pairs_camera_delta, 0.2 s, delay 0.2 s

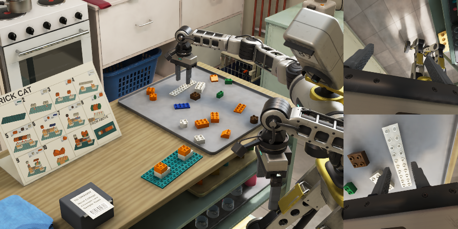R 50 -152 2221, 0 86 52, -77 -33 54, 44. L 230 178 1237, 0 85 52, -9 -52 85, 110. Base. Camera 1081, 0 -85 -52

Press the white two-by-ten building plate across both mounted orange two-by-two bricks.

R: position x=+1 y=+10 z=+6 rotation rx=+0.1 ry=-1.0 rz=-1.2 | base forward=+0 left=+0 turn_left=+0.0
